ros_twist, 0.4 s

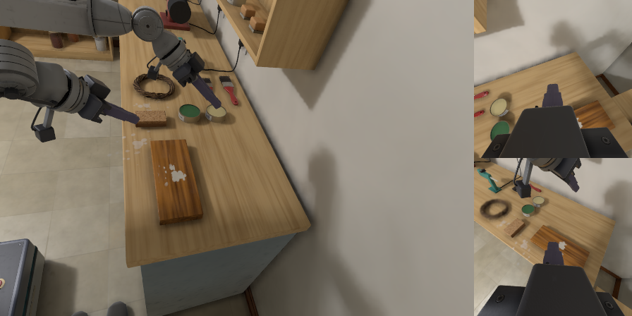R 767 23 269, 63 36 -69, 50 -87 0, 0. L 977 78 270, 69 -23 -68, -31 -95 0, 0. Camera 774 -450 676, 36 59 -72, 93 -29 23

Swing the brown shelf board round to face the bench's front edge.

right_twist: {linear: {x: 0.001, y: 0.001, z: -0.107}, angular: {x: -0.02, y: 0.02, z: 0.00}}
right_gripper: {position: 0.000}
left_twist: {linear: {x: -0.001, y: 0.000, z: -0.104}, angular: {x: 0.00, y: 0.00, z: 0.00}}
left_gripper: {position: 0.000}
